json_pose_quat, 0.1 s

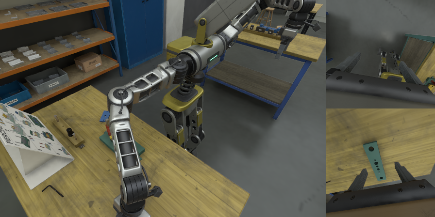R 267 -726 107, -1 -22 -98, 100 -4 0, 78. L 354 238 390, 0 0 -100, 0 -100 0, 110. Base. Camera 454 -795 776, -47 57 -67, 76 65 1
{"right": {"position": [0.267, -0.726, 0.107], "rotation": [0.078, 0.715, 0.690, -0.080], "gripper": 0.078}, "left": {"position": [0.354, 0.238, 0.390], "rotation": [0.000, 1.000, 0.000, 0.001], "gripper": 0.110}, "base": [0.000, 0.000, 0.000]}

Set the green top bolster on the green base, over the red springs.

{"right": {"position": [0.252, -0.763, 0.086], "rotation": [0.078, 0.716, 0.689, -0.081]}}
